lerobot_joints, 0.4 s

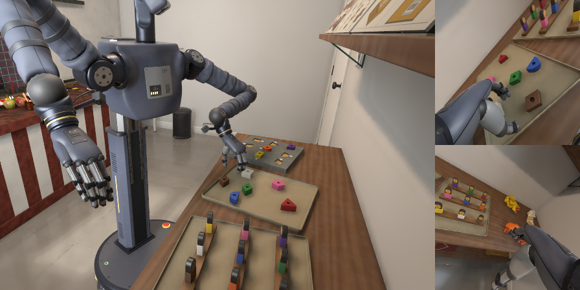R joints -5 140 -34 122 -26 3 156, 421 -451 263, 0 0 -100, 100 0 0, 96, tips 15 -12 123, 21 106 124, 4 106 125, -13 107 122, -28 104 102. L joints 45 56 -88 137 10 -83 88, 371 170 65, 0 0 -100, -100 -2 0, 56, tips 15 -11 124, 24 -82 126, 6 -82 126, -10 -40 66, -21 -39 60. Torso joints 703. Base. Camera 949 -702 597, -56 73 -39, 78 62 5
{"right_j1.pos": -5.3, "right_j2.pos": 140.4, "right_j3.pos": -33.6, "right_j4.pos": 122.2, "right_j5.pos": -26.4, "right_j6.pos": 2.8, "right_j7.pos": 156.3, "right_grip.pos": 100, "right_thumb_x.pos": 14.9, "right_thumb_y.pos": -12.0, "right_thumb_z.pos": 123.1, "right_index_x.pos": 21.1, "right_index_y.pos": 105.6, "right_index_z.pos": 124.2, "right_middle_x.pos": 3.9, "right_middle_y.pos": 106.3, "right_middle_z.pos": 125.3, "right_ring_x.pos": -12.5, "right_ring_y.pos": 106.7, "right_ring_z.pos": 121.6, "right_little_x.pos": -28.2, "right_little_y.pos": 104.4, "right_little_z.pos": 102.2, "left_j1.pos": 45.0, "left_j2.pos": 55.5, "left_j3.pos": -87.8, "left_j4.pos": 137.0, "left_j5.pos": 10.0, "left_j6.pos": -82.6, "left_j7.pos": 88.1, "left_grip.pos": 58, "left_thumb_x.pos": 15.5, "left_thumb_y.pos": -11.2, "left_thumb_z.pos": 124.4, "left_index_x.pos": 23.6, "left_index_y.pos": -81.7, "left_index_z.pos": 125.7, "left_middle_x.pos": 6.4, "left_middle_y.pos": -82.1, "left_middle_z.pos": 125.6, "left_ring_x.pos": -9.7, "left_ring_y.pos": -40.1, "left_ring_z.pos": 65.8, "left_little_x.pos": -21.4, "left_little_y.pos": -38.8, "left_little_z.pos": 59.7, "t1.pos": 703.5, "forward.pos": 0.0, "left.pos": 0.0, "turn_left.pos": 0.0}

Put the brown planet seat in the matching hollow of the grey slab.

{"right_j1.pos": -5.2, "right_j2.pos": 140.4, "right_j3.pos": -33.6, "right_j4.pos": 122.3, "right_j5.pos": -26.4, "right_j6.pos": 2.8, "right_j7.pos": 156.3, "right_grip.pos": 100, "right_thumb_x.pos": 14.9, "right_thumb_y.pos": -12.0, "right_thumb_z.pos": 123.1, "right_index_x.pos": 21.1, "right_index_y.pos": 105.6, "right_index_z.pos": 124.3, "right_middle_x.pos": 3.9, "right_middle_y.pos": 106.3, "right_middle_z.pos": 125.3, "right_ring_x.pos": -12.6, "right_ring_y.pos": 106.7, "right_ring_z.pos": 121.6, "right_little_x.pos": -28.2, "right_little_y.pos": 104.3, "right_little_z.pos": 102.2, "left_j1.pos": 45.0, "left_j2.pos": 44.7, "left_j3.pos": -88.4, "left_j4.pos": 133.6, "left_j5.pos": 9.2, "left_j6.pos": -89.2, "left_j7.pos": 88.5, "left_grip.pos": 58, "left_thumb_x.pos": 15.6, "left_thumb_y.pos": -10.9, "left_thumb_z.pos": 124.4, "left_index_x.pos": 24.4, "left_index_y.pos": -81.9, "left_index_z.pos": 125.6, "left_middle_x.pos": 6.4, "left_middle_y.pos": -82.1, "left_middle_z.pos": 125.6, "left_ring_x.pos": -9.7, "left_ring_y.pos": -40.5, "left_ring_z.pos": 65.5, "left_little_x.pos": -21.3, "left_little_y.pos": -39.6, "left_little_z.pos": 59.4, "t1.pos": 703.3, "forward.pos": 0.0, "left.pos": 0.0, "turn_left.pos": 0.0}
